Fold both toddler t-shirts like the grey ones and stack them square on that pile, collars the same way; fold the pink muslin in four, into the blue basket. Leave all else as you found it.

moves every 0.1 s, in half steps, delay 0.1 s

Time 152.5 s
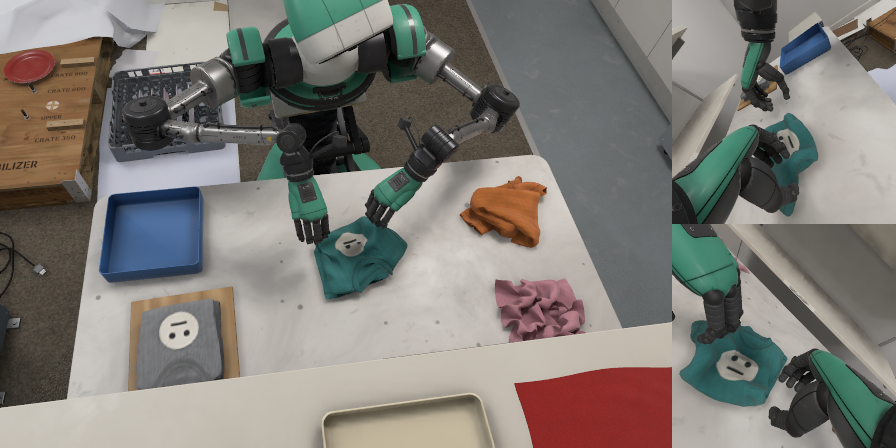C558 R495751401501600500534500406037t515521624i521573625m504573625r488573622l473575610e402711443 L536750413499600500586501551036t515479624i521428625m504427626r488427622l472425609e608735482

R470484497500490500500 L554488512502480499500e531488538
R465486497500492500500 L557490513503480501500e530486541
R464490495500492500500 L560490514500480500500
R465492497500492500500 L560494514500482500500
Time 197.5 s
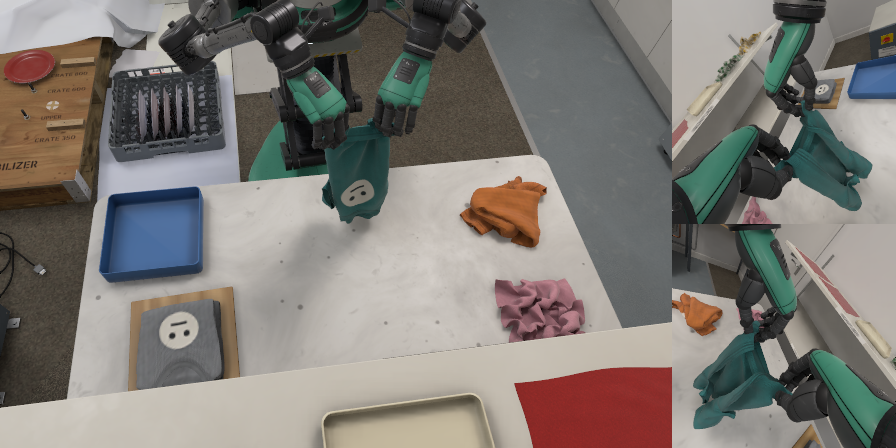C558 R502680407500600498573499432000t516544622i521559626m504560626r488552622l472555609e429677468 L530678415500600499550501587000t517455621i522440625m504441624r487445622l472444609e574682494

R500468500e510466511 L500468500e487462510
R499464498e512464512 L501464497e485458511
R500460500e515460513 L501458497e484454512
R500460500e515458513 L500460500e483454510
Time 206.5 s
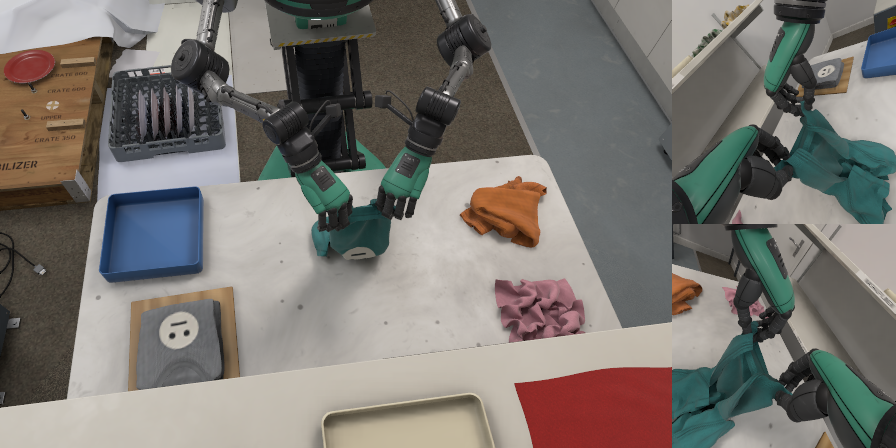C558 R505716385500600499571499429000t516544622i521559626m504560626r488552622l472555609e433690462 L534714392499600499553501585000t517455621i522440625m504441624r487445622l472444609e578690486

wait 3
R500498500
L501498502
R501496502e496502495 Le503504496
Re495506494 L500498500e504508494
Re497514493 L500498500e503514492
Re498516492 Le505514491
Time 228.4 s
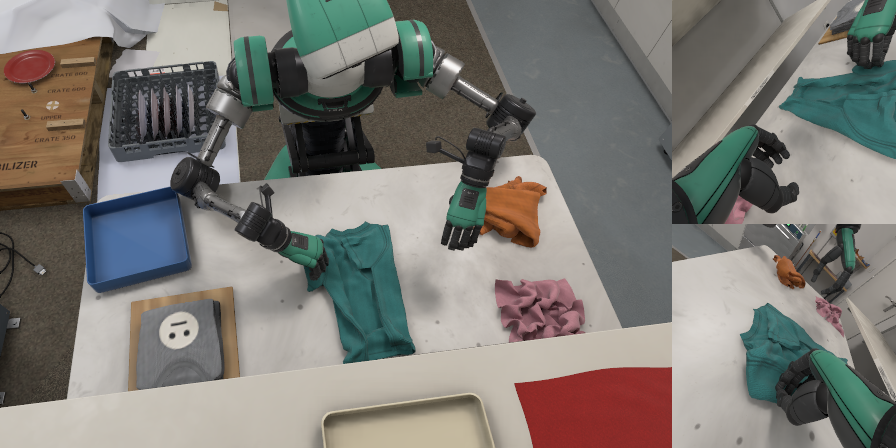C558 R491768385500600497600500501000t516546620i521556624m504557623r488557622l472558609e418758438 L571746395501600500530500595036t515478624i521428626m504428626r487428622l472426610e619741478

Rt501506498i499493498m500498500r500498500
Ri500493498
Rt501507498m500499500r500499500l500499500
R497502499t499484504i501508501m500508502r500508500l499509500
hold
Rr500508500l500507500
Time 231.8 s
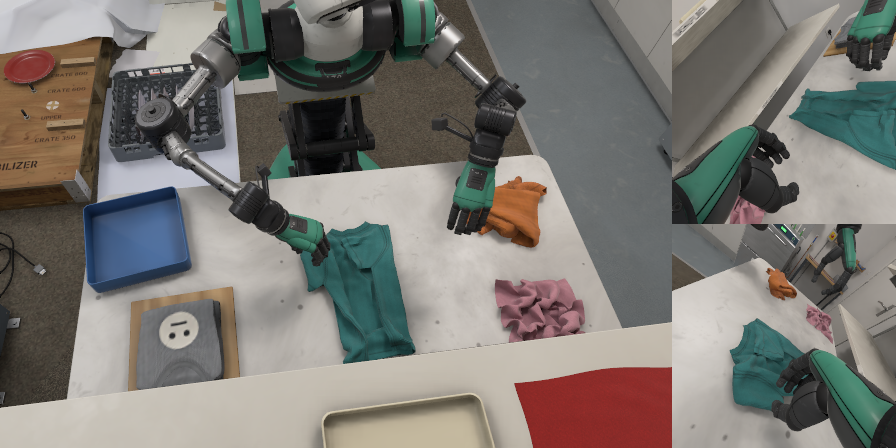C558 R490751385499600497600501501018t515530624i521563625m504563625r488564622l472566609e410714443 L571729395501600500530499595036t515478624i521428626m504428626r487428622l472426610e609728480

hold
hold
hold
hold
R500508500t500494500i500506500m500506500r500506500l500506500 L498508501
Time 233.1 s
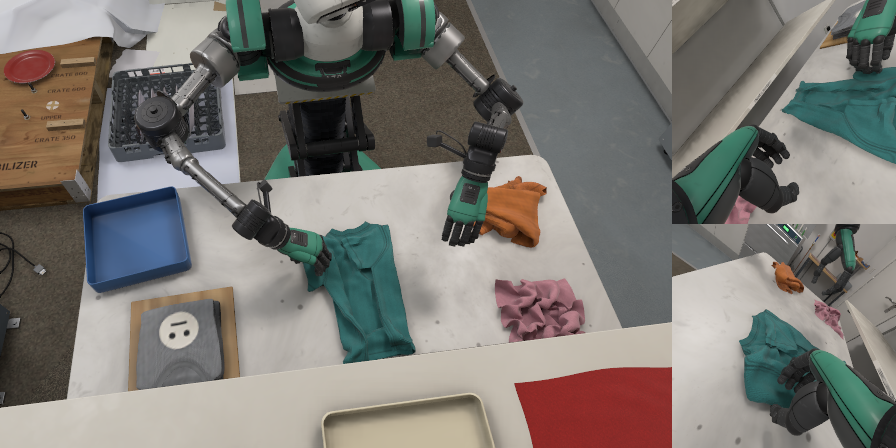C558 R490765386500600500600500502030t515525624i521569625m504569625r488570622l472572609e409714443 L571742395500600500530500595036t515478624i521428626m504428626r487428622l472426610e610734485

hold
hold
L498498501
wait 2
R500502500
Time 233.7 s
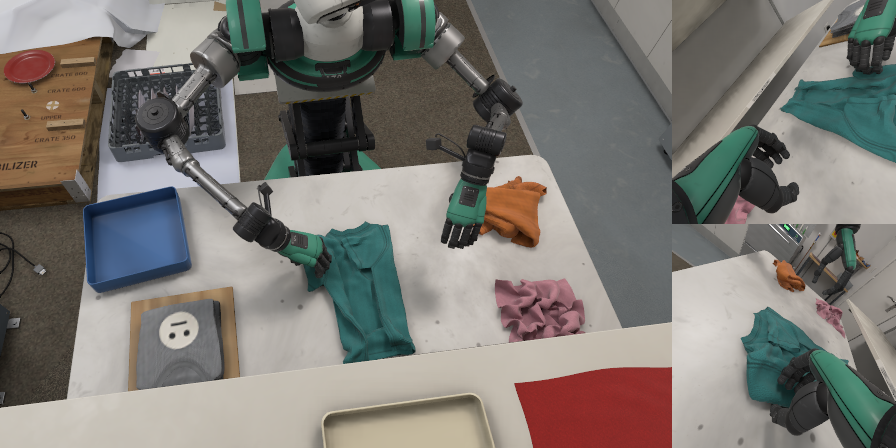C558 R490767386500600500600500502030t515525624i521569625m504569625r488570622l472572609e409714443 L571744395500600500530500595036t515478624i521428626m504428626r487428622l472426610e610735485

R500508500
R500512500
R500514500
R500512500
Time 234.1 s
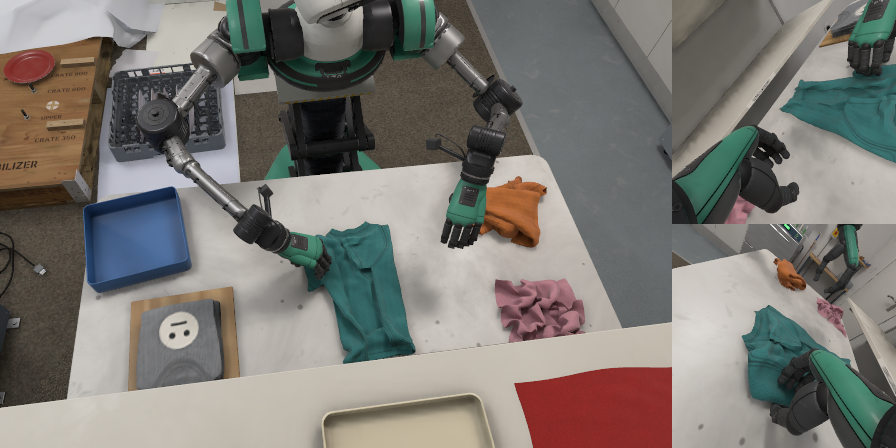C558 R490769386500600500600500502030t515525624i521569625m504569625r488570622l472572609e410715444 L571744395500600500530500595036t515478624i521428626m504428626r487428622l472426610e610735485

R501508502
R501506502
R498506501
R498504501
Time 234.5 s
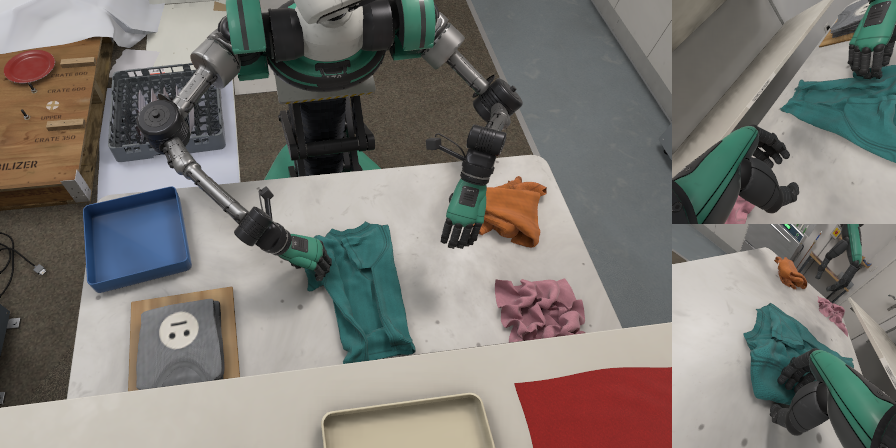C558 R490771386500600500600500502030t515525624i521569625m504569625r488570622l472572609e410716444 L571744395500600500530500595036t515478624i521428626m504428626r487428622l472426610e610735485

R500504500
R500506500
Ri499500500
Rm499501501
Ri499500501
hold
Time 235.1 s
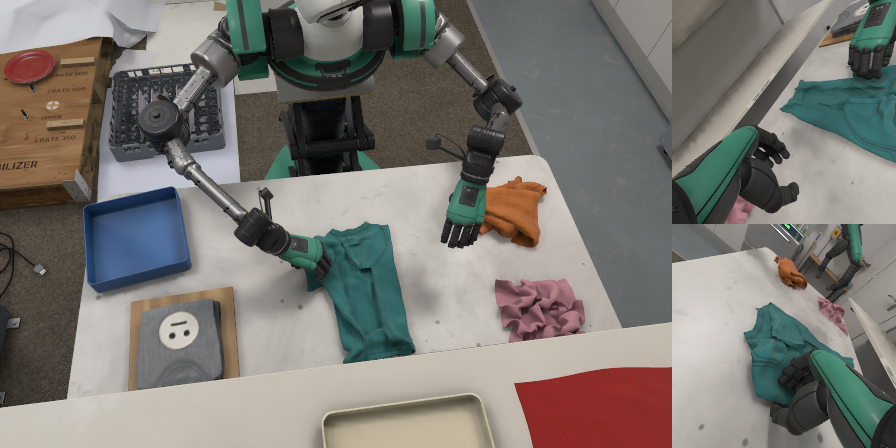C558 R490771386500600500600500502030t515524624i521569625m504569625r488570622l472572609e410716444 L571744395500600500530500595036t515478624i521428626m504428626r487428622l472426610e610735485

hold
Ri500501500
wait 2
R500506500t500501500i500499500m501500500r500496500l500496500
Rt501505499i500496499m501498499r500493500l500493500
Rt500503500i500497500m500497500r500497500l500497500
R503504501t501507499i500496499m500498500r500496500l500497500
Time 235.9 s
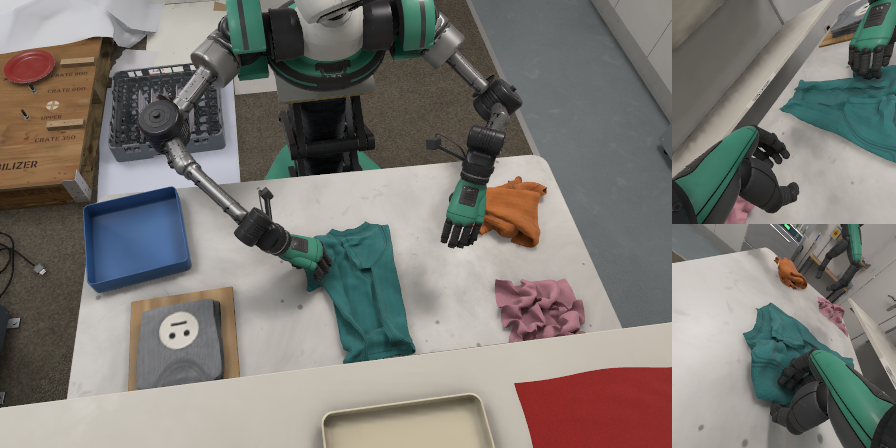C558 R490771386501600500600499502026t515527624i521567625m504568624r488565622l472567609e410716444 L571744395500600500530500595036t515478624i521428626m504428626r487428622l472426610e610735485

Rt500499501i500500501m500500501r500499500l501500500
Rt500500501r500497500l500498500
R500504500t501511497i500494498m500497499r500497500l500497500
R503506501t502525491i500487496m500493498r500497500l500496500
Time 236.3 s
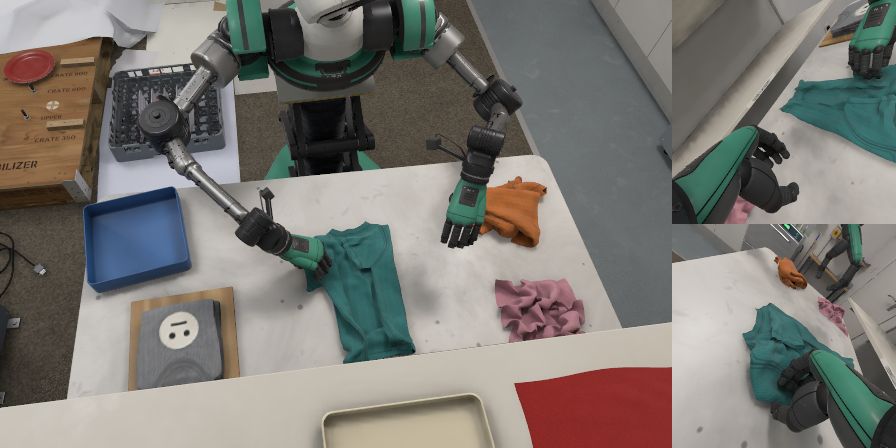C558 R491771386500600500600500502023t515528624i520565625m504566625r488563622l472566609e410716443 L571744395500600500530500595036t515478624i521428626m504428626r487428622l472426610e610735485

Rt503530487i500483494m500491497r500497500
R503504501t502520491i500488496l500498500
Ri499489497m500495499r500498500l500498500
R503504501t502515494r500498500l500498500
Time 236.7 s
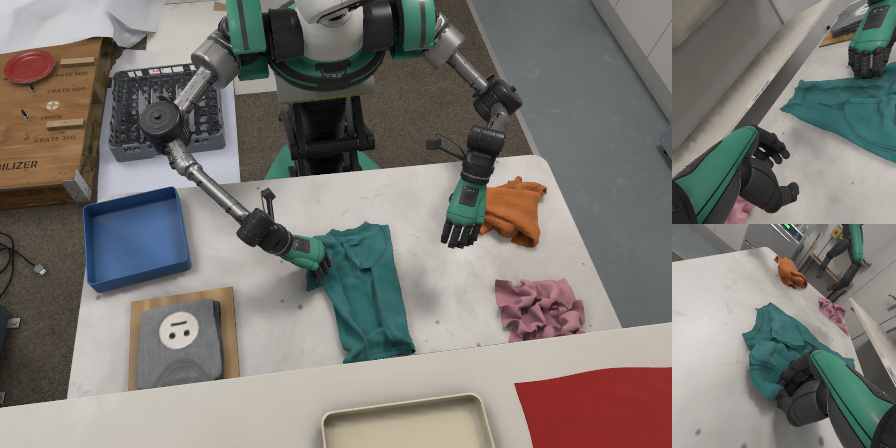C558 R491772386500600500600500502000t516545619i521558623m504558622r488560622l472562609e410717443 L571744395500600500530500595036t515478624i521428626m504428626r487428622l472426610e610735485

Rt502515493i499488496m500496499r500498500l500497500
R502506499t503517492i500486495m500495499r500497500l500497500
R502506499t503517492r500497500l500497500
R503506501
R503506501t502518492i499485495m501495499r500498500l500498500
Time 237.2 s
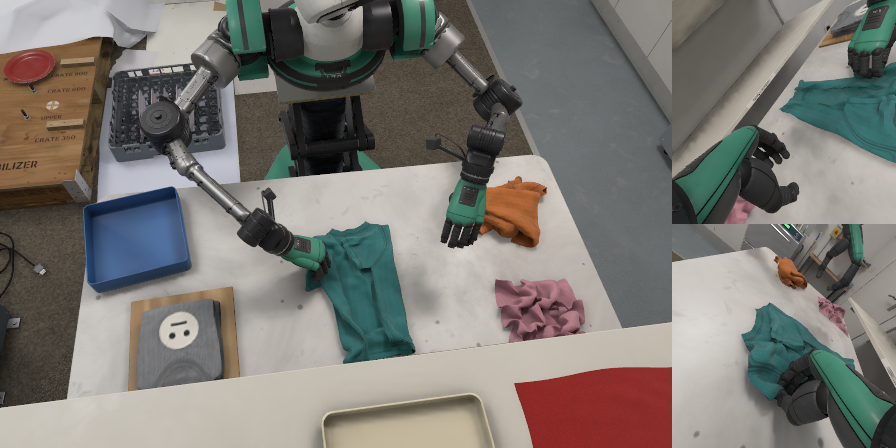C558 R492772386500600500600500502000t516545620i521558624m504556623r488556622l472558609e411717443 L571744395500600500530500595036t515478624i521428626m504428626r487428622l472426610e610735485

Rt502519491
Rr500498500l500498500
Rt502520490i499484494m500494498r500498500
Rt502521490l500498500
hold
Ri498484493m500494497r500499500
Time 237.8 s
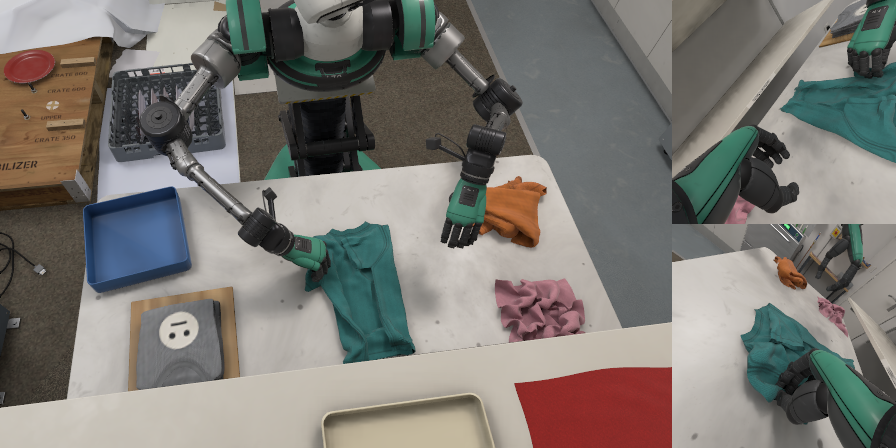C558 R492771386500600500600500502000t516545621i522556625m504555624r488553622l472555609e411717443 L571744395500600500530500595036t515478624i521428626m504428626r487428622l472426610e610735485

Rt503522489m500493497r500498500l501499500
Ri498483493
R500498500500500500500
R499494503l500499500
R500486504i496483493
R500472504t502522489
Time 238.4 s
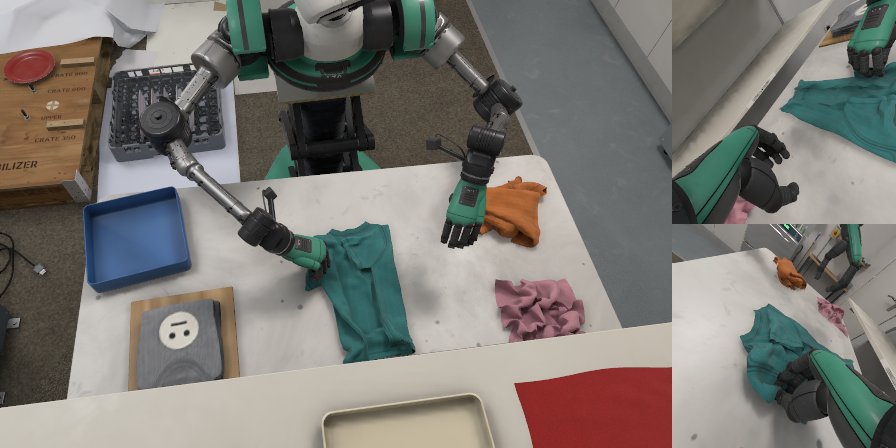C558 R492771386501600500600499502000t517546621i524556625m504554624r488551622l473553609e411716443 L571744395500600500530500595036t515478624i521428626m504428626r487428622l472426610e610735485

R500462504501500502500
R501460506i497482493r500499500l500499500
R508462507t503522488m501493497
R519466511
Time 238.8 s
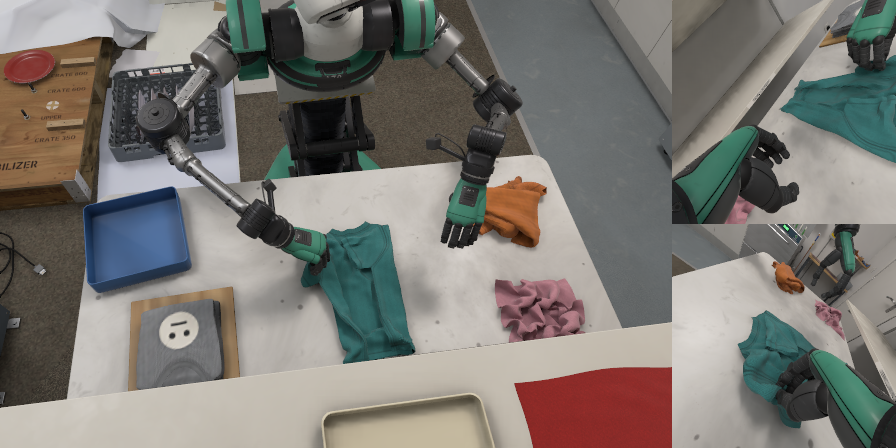C558 R492764387500600500600500502000t516546621i521557626m503554624r488551622l472553609e410714443 L571744395500600500530500595036t515478624i521428626m504428626r487428622l472426610e610735485

R530470512t504523488i500481492r500499500l500499500
R537476513i501480492
R535482512
R526488508m501492497e512490492
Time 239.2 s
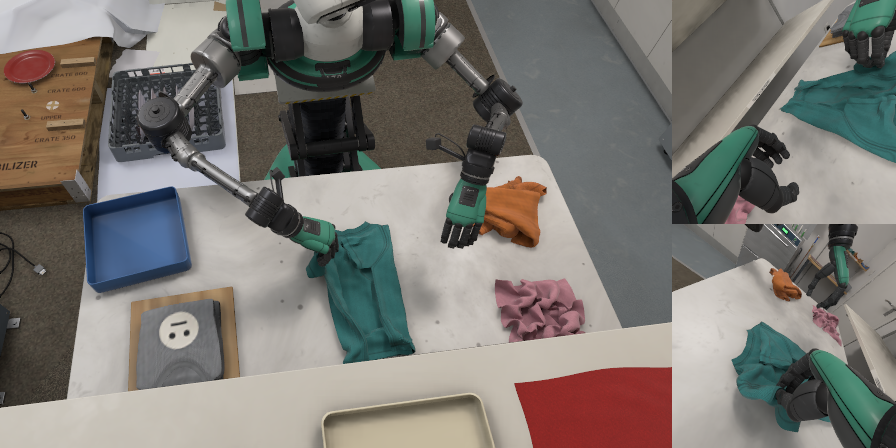C558 R498758390500600500600500502000t516546622i521557626m504554624r488550622l472551609e412712442 L571744395500600500530500595036t515478624i521428626m504428626r487428622l472426610e610735485

R516494506r500499500l500499500
hold
Rt501523488
hold
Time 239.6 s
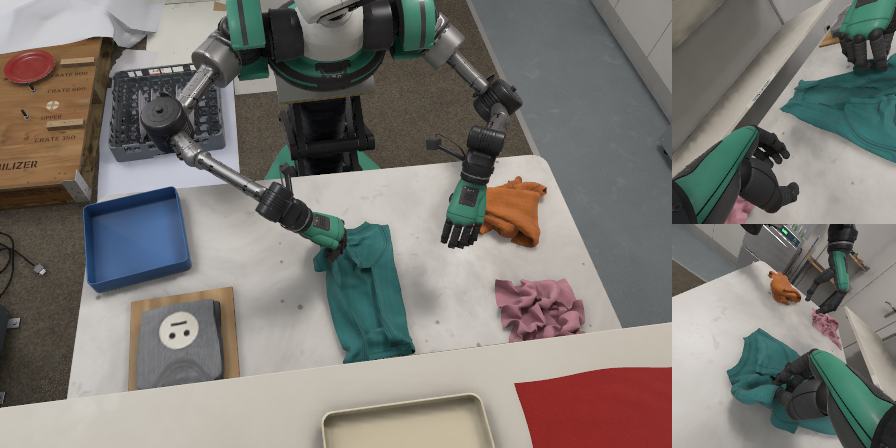C558 R502756391500600500600500502000t518547621i527556626m504552624r488549622l472551609e414711441 L571744395500600500530500595036t515478624i521428626m504428626r487428622l472426610e610735485

hold
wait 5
R500494500
R500490500
R499482503
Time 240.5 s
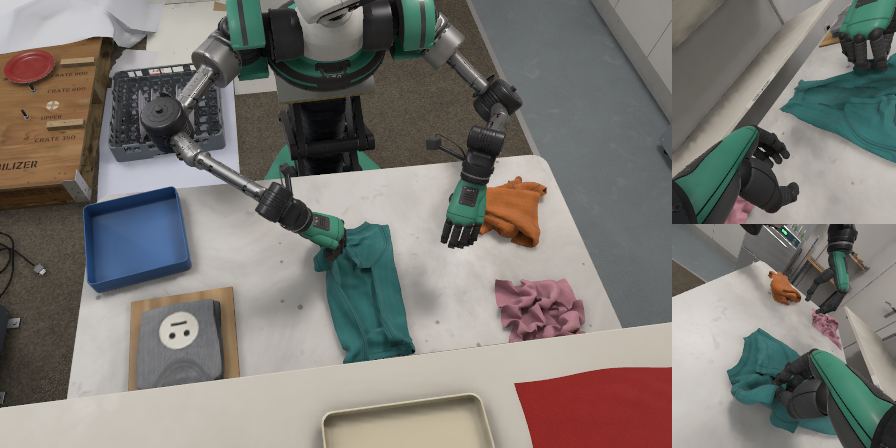C558 R502756391500600500600500502000t519548622i527556626m504552624r488549622l472550609e414711441 L571744395500600500530500595036t515478624i521428626m504428626r487428622l472426610e610735485

R497476504
R497474504
R497476504
R498480501
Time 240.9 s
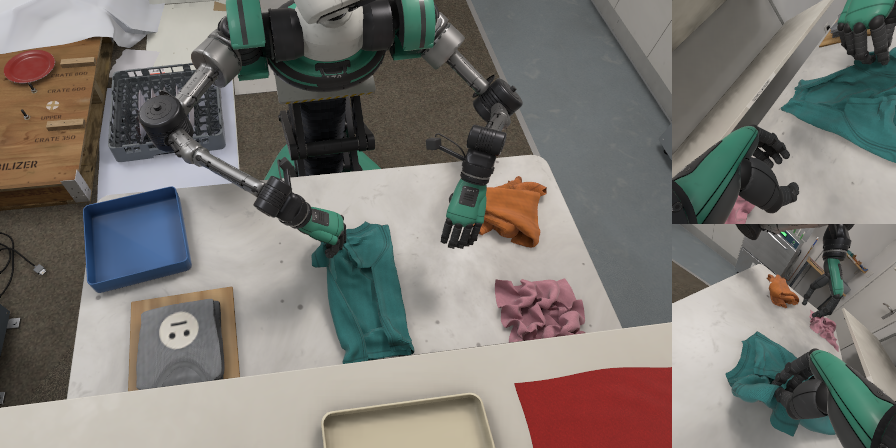C558 R501751391500600500600500502000t519548622i527556626m504552624r488549622l472550609e413709441 L571744395500600500530500595036t515478624i521428626m504428626r487428622l472426610e610735485

R498486501
hold
hold
R500498500
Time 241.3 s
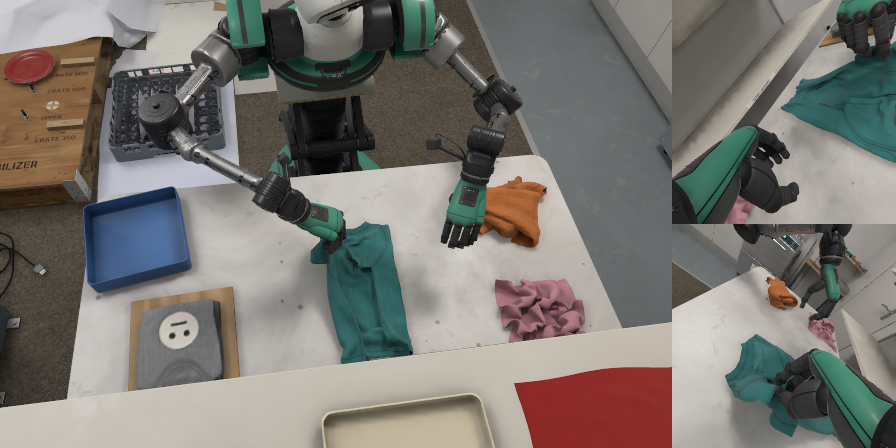C558 R501748392500600500600500502000t519548622i527556626m504552625r488549622l472550609e413708441 L571744395500600500530500595036t515478624i521428626m504428626r487428622l472426610e610735485

hold
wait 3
R503502501497500499500
R506506504496500500500
R511512504493500499500
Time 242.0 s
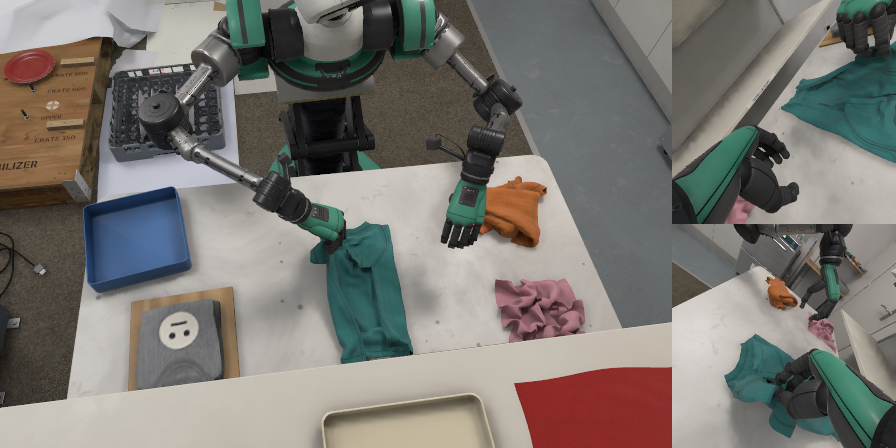C558 R502749392500600499600500502000t519548622i527556626m504552625r488549622l472550609e413708441 L571744395500600500530500595036t515478624i521428626m504428626r487428622l472426610e610735485

R516518506493500499500
R517522508491500500500
R519522507488500499500
R520522506488500499500e500500500
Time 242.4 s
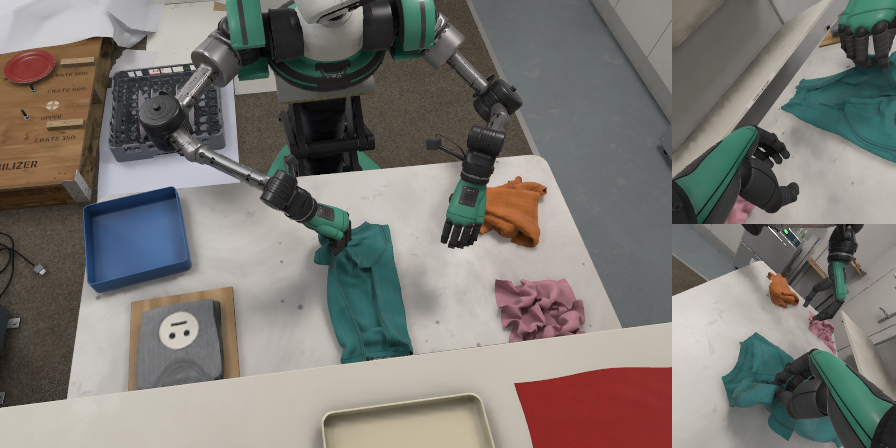C558 R505753393500600493600500502000t519548622i527556626m504552624r488548622l472550609e413710441 L571744395500600500530500595036t515478624i521428626m504428626r487428622l472426610e610735485

R520522506489500501500
R519522507487500500500
R519522507488500499500
R518520505489500501500
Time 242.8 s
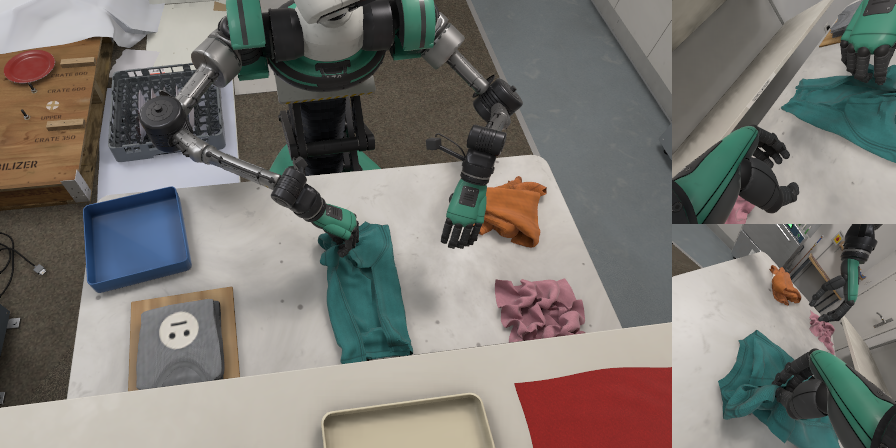C558 R509758394501599484600500502000t519548621i527557626m504552624r488548622l472550609e413710441 L571744395500600500530500595036t515478624i521428626m504428626r487428622l472426610e610735485

R518520505489500501500
R517518503488500499500
R513516505490500498500
R511510504493500499500
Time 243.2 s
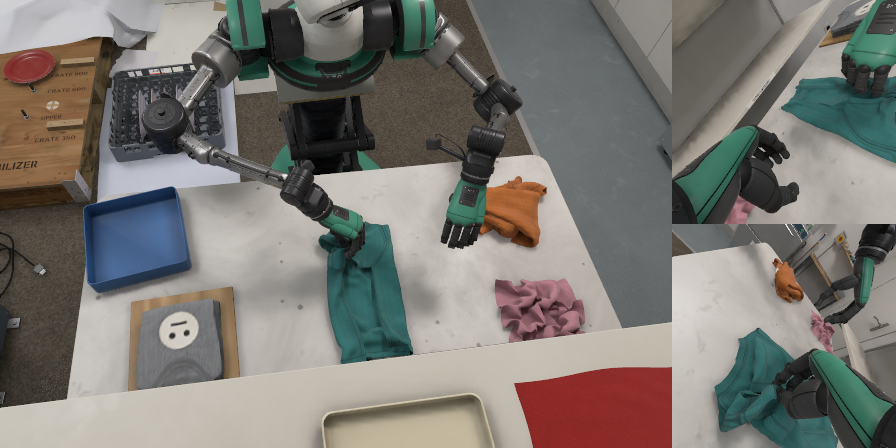C558 R513762394501597476600500502000t519548621i527557626m504552624r488548622l472550609e414712441 L571744395500600500530500595036t515478624i521428626m504428626r487428622l472426610e610735485

R508506503496500500500
hold
hold
hold
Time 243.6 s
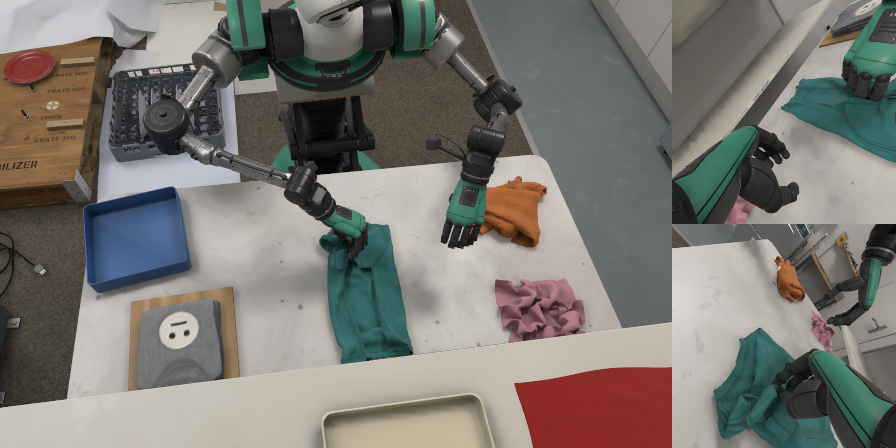C558 R514763394501597474600499502000t519548621i527557626m504552624r488548622l472550609e414712440 L571744395500600500530500595036t515478624i521428626m504428626r487428622l472426610e610735485

hold
R499500498504502503500
R501502497508502507500
R504504494517502512500
R505506491522502514500
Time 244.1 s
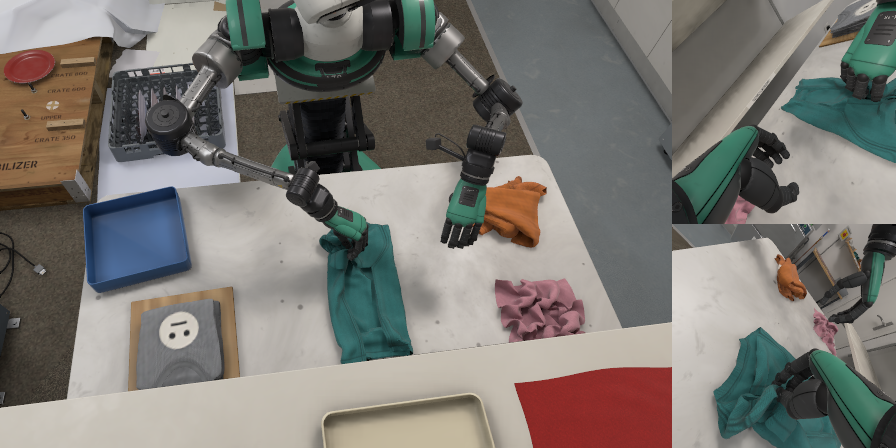C558 R514764394497598478600503501000t519548621i527557626m504552624r488548622l472550609e416712440 L571744395500600500530500595036t515478624i521428626m504428626r487428622l472426610e610735485

R505506491523502516500
R506506493523502516500
R504504494519502513500
R503502496511502510500
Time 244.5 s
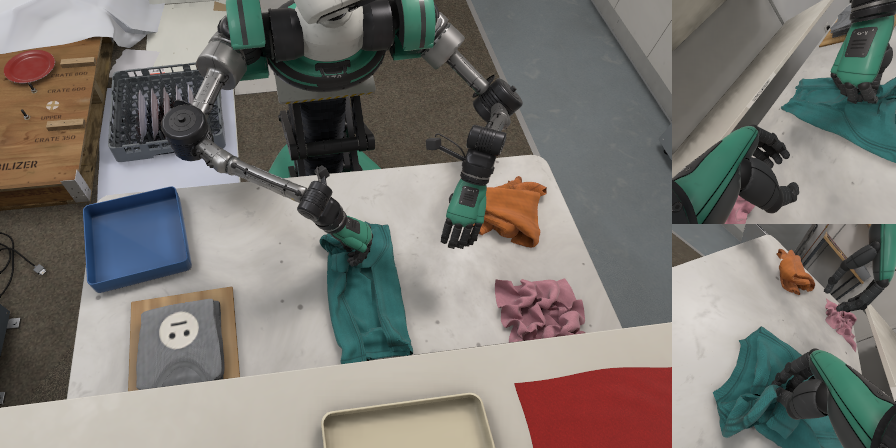C558 R515766393486599496599514501000t519548621i527557626m504552624r488548622l472550609e425712436 L571744395500600500530500595036t515478624i521428626m504428626r487428622l472426610e610735485

hold
R500500500501500502500m500493497
hold
hold
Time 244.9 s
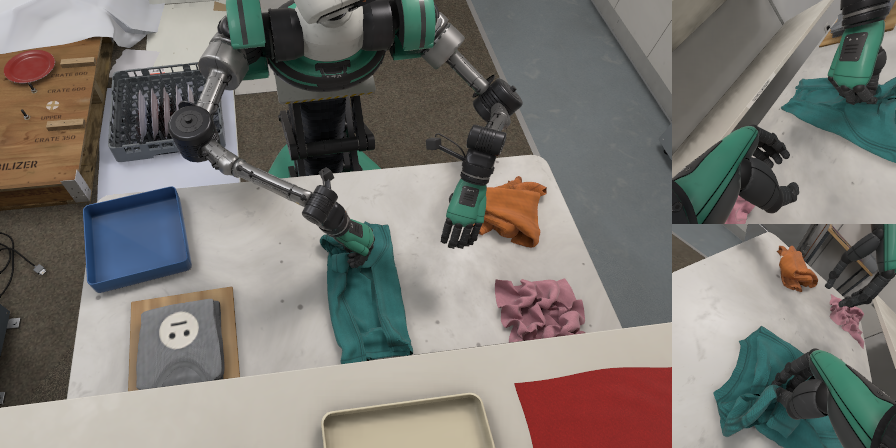C558 R515766393482598499598518501000t519548621i527557626m504551624r488548622l472550609e429711435 L571744395500600500530500595036t515478624i521428626m504428626r487428622l472426610e610735485

Ri492480492r500499500l500499500
hold
Rt501518491i494482493m501497498r500501500l500501500
Rt500501498i499494497m501505500r499510501l499507500
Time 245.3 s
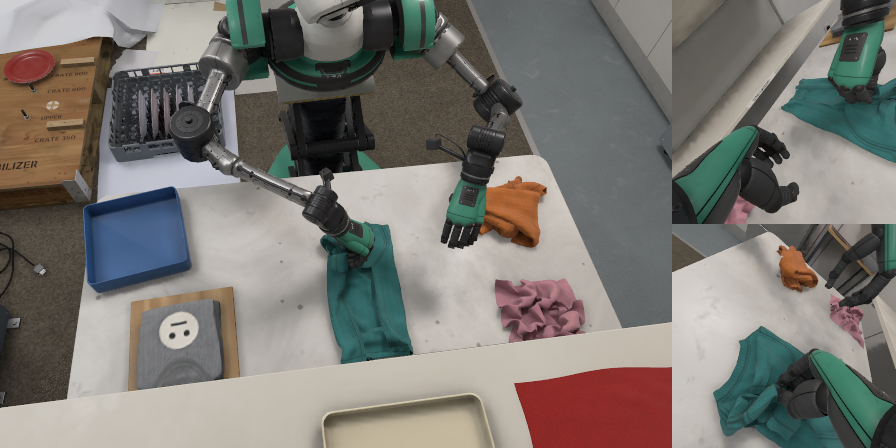C558 R515766393482598499598518501000t517548621i521559627m503550624r488548622l472550609e429711435 L571744395500600500530500595036t515478624i521428626m504428626r487428622l472426610e610735485

Rt498484502i500507499m501512500r500515501l498516501
Rt497479503i499508498r500516500l500517500
Rt497476503i499508498m500515501l501511500
Rt499488501i500504499m500508501r500506499l501506499
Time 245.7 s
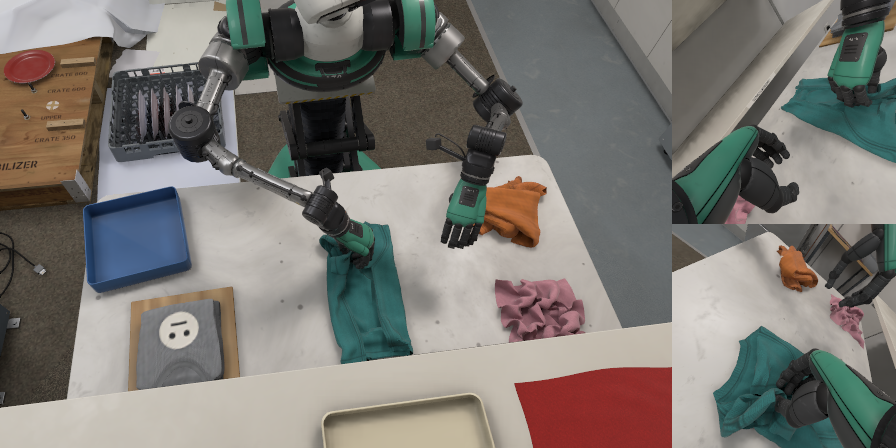C558 R515766393482598499598518501015t515533624i521565626m504561624r487563622l471565610e429711435 L571744395500600500530500595036t515478624i521428626m504428626r487428622l472426610e610735485

Rt500496500i500501500m500504501l501503500
Rt501501501
Rt500502500
Rt500505500r500496500l500495500
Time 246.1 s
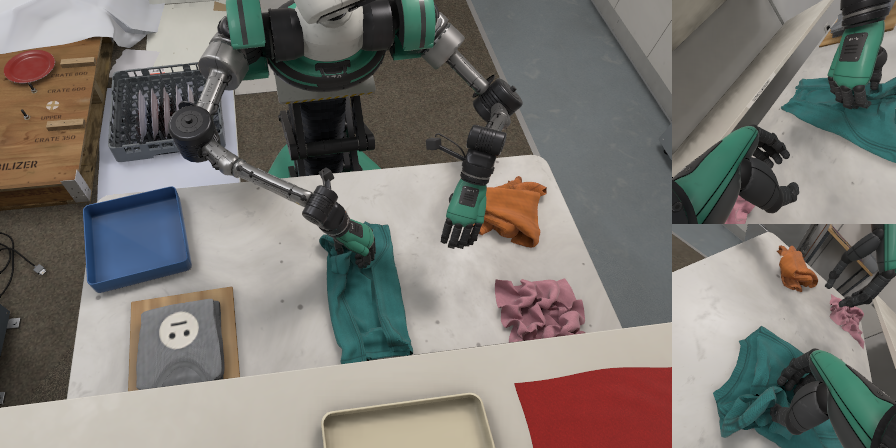C558 R515766393482598499598518501027t515526624i521567625m504567625r487567622l472570610e429711435 L571744395500600500530500595036t515478624i521428626m504428626r487428622l472426610e610735485

Rt501508498i500497499m500498499r500495500
Rt501505499i500498500m500499500
Rt500501500i500499500l500498500
hold
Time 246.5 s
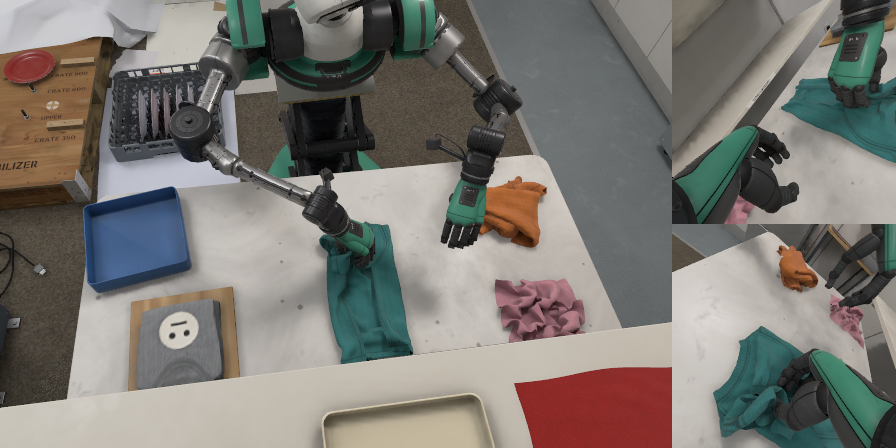C558 R515766393482598499598518501020t515531624i521565625m504566625r487562622l472564610e429711435 L571744395500600500530500595036t515478624i521428626m504428626r487428622l472426610e610735485

Rr500499500l500499500
R501496502t500499500l500499500
R503490501501500497500r500499500
R503482501r500499500l500499500e499488498
R503472501501500497500
R501464502502500495500t500497500i500501500m500501500r500506500l500506500
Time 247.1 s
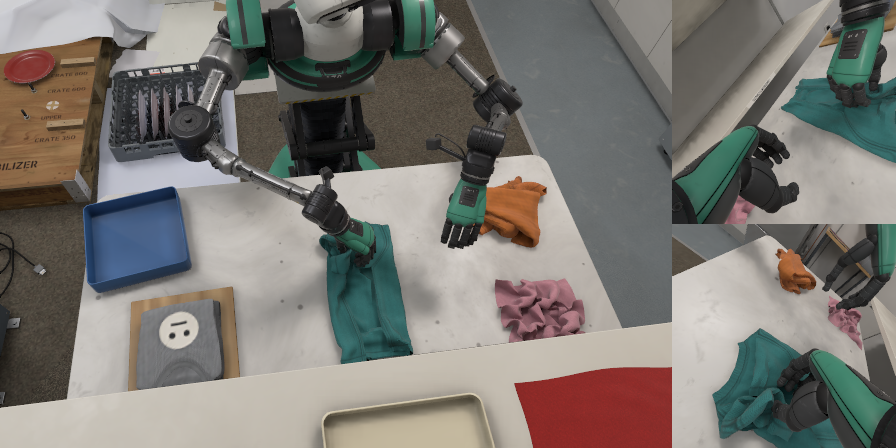C558 R515764393483599499599517501021t515530624i521565625m504566625r487561622l472563610e429710434 L571744395500600500530500595036t515478624i521428626m504428626r487428622l472426610e610735485

R494464501501500493500
R484466499500500491500
R468468498501500493500
R454474497501500493500
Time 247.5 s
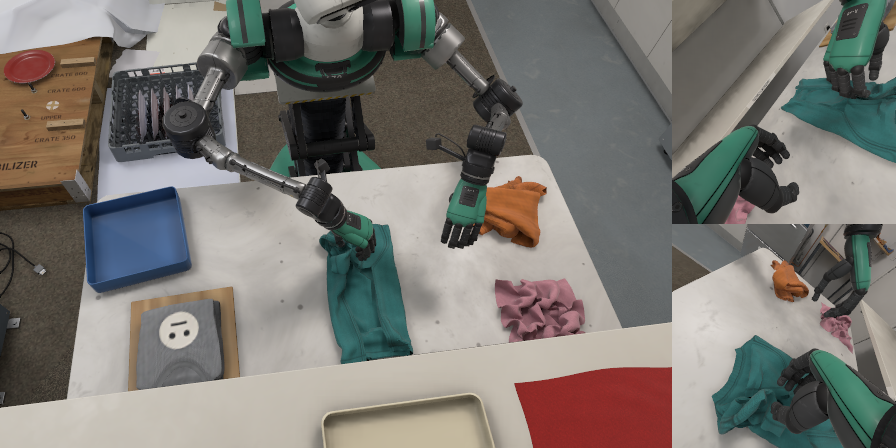C558 R514756393488599500599512502024t515528624i521566625m504567625r487567622l472569610e426708435 L571744395500600500530500595036t515478624i521428626m504428626r487428622l472426610e610735485

R450482497499500494500
R451490495499500494500
R454498495501500493500e464500517
R454500495502500495500
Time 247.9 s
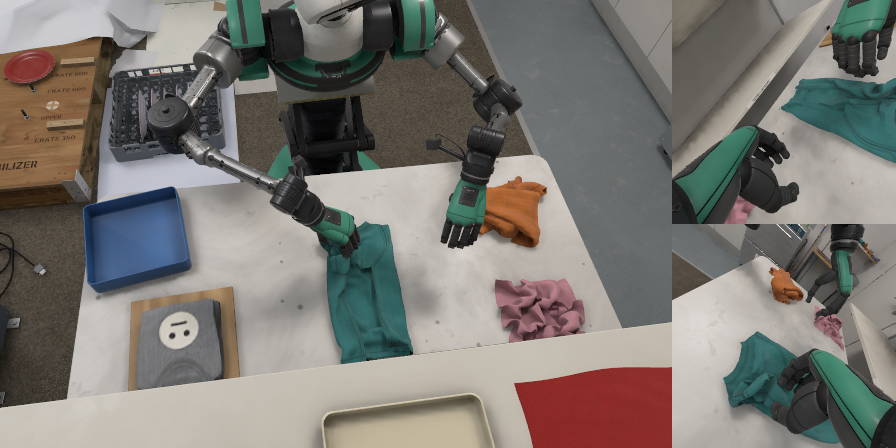C558 R504752392493600500600507502024t515527624i521566625m504567625r487567622l472569610e417709439 L571744395500600500530500595036t515478624i521428626m504428626r487428622l472426610e610735485

R454500495500500496500
R454502495500500496500
R458504496500500496500
R463504497500500496500
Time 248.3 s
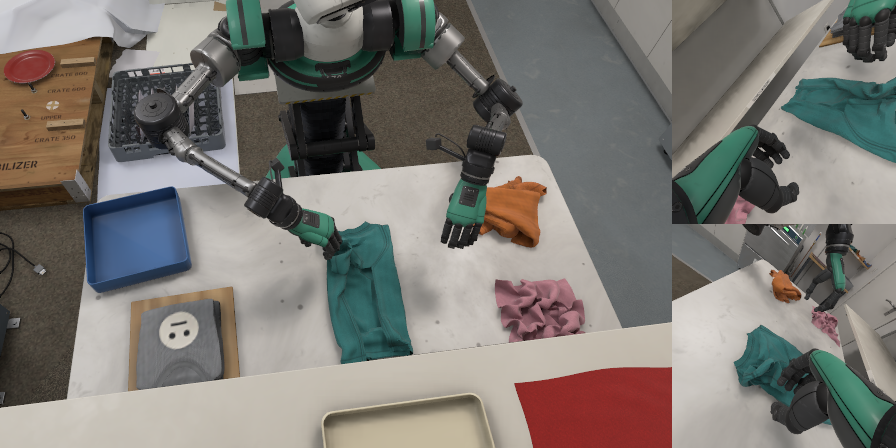C558 R495753390498600500600502501024t515527624i521566625m504567625r487567622l472569610e410710443 L571744395500600500530500595036t515478624i521428626m504428626r487428622l472426610e610735485

R472502498
R482502500
hold
hold
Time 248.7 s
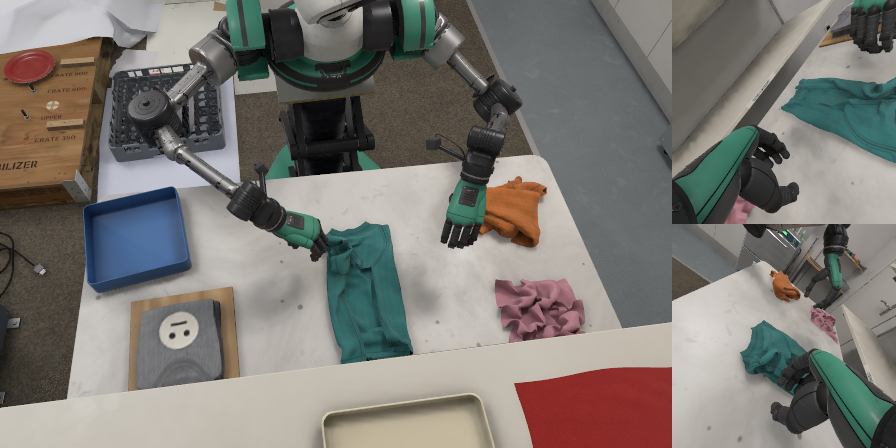C558 R488754390500600500600500501024t515527624i521566625m504567625r487567622l472569610e406711445 L571744395500600500530500595036t515478624i521428626m504428626r487428622l472426610e610735485

R499500498501498497500t500497500i500502500m500502500r500502500l500502500
R498500496501498493500t500492500i500508500m500507500r500508500l500508500
R500500496499500489500t500487500i500513500m500513500r500511500l501512500
R502500495500500487500t500483500i500517500m500515500r501512500l500516500
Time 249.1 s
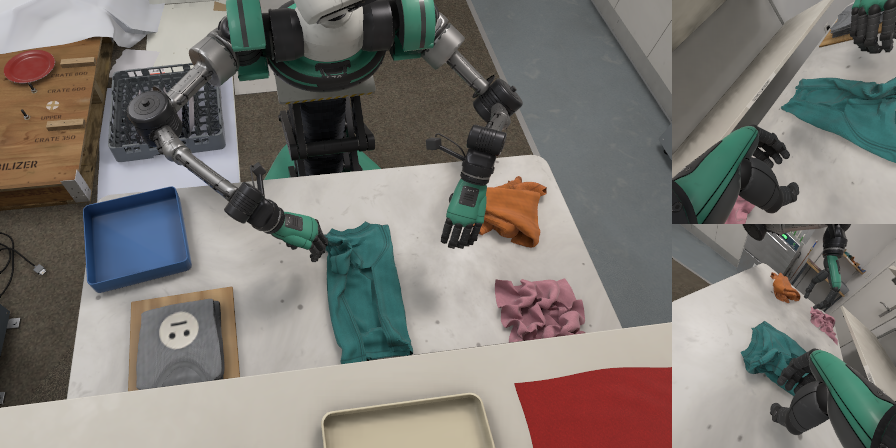C558 R488754389502600501600498502029t515525624i521569625m504569625r487569622l472572610e406711445 L571744395500600500530500595036t515478624i521428626m504428626r487428622l472426610e610735485

R504502494501498484500t500484500i500516500m500516500r500514500l501513499
R504504494500498482500r500512500
R506506495500500480500
R508508494500500480500r500504500
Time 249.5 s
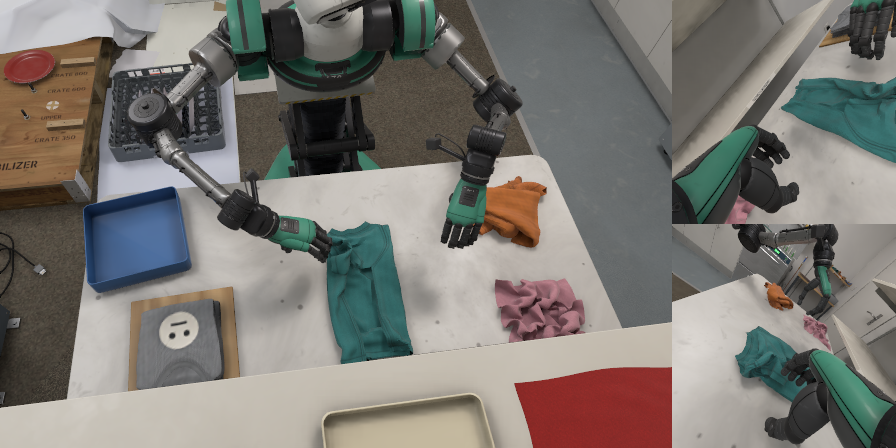C558 R489754388514599501599486503066t515507624i521588625m504588625r488586622l473588609e405714447 L571744395500600500530500595036t515478624i521428626m504428626r487428622l472426610e610735485

R512510497500498482500e501512502
R514510498500498482500
R514510498500498480500
R515512499500498480500
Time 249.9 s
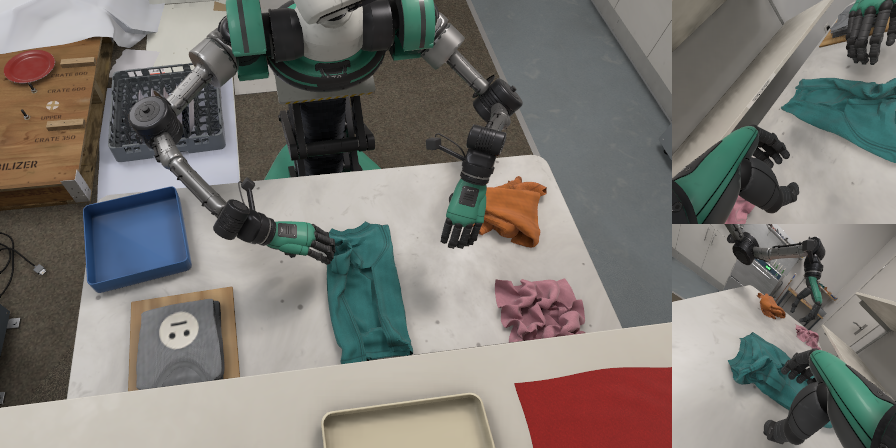C558 R492756387527596502596472504070t515505624i521589625m504589625r487590622l473589609e404717447 L571744395500600500530500595036t515478624i521428626m504428626r487428622l472426610e610735485

R518514500501498479500
R520514500501498479500
R521514501501500484500
R526516503498500487500
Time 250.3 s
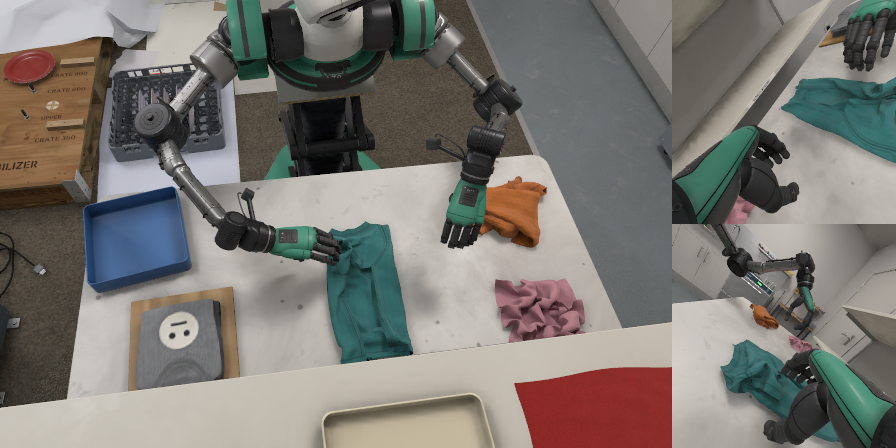C558 R497759387542591503591458505070t515505624i521589625m504589625r487590622l473589609e406723448 L571744395500600500530500595036t515478624i521428626m504428626r487428622l472426610e610735485

R530518503498500492500
R533520504
R530516503
R521512503
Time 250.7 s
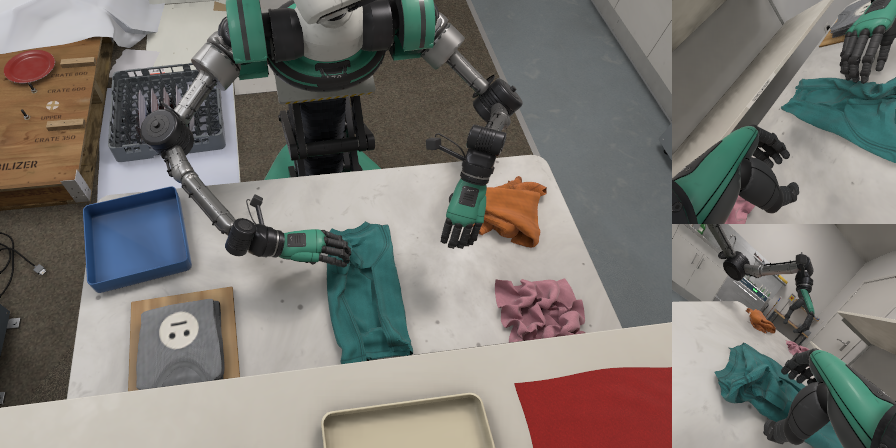C558 R503763388547588503588453505070t515505624i521589625m504589625r487590622l473589609e409727448 L571744395500600500530500595036t515478624i521428626m504428626r487428622l472426610e610735485

hold
R503500501
hold
hold
R502500499
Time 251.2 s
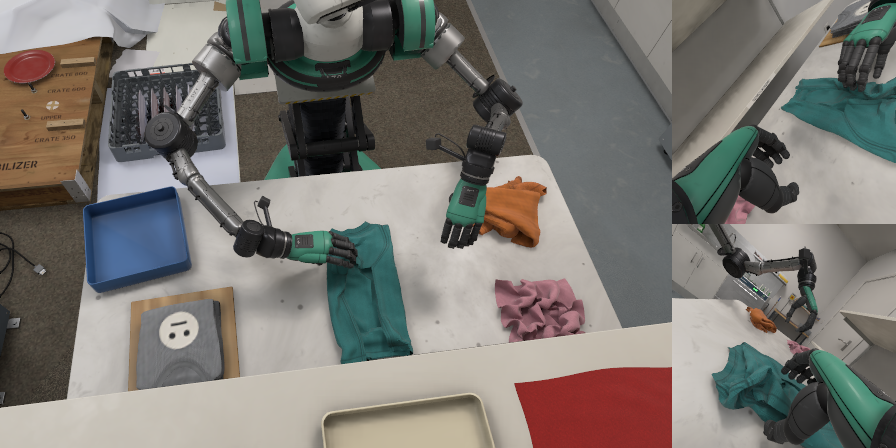C558 R506764388547588503588453505070t515505624i521589625m504589625r487590622l473589609e410728447 L571744395500600500530500595036t515478624i521428626m504428626r487428622l472426610e610735485

R506500499
R513502498
R516502497e513494490
R521500499
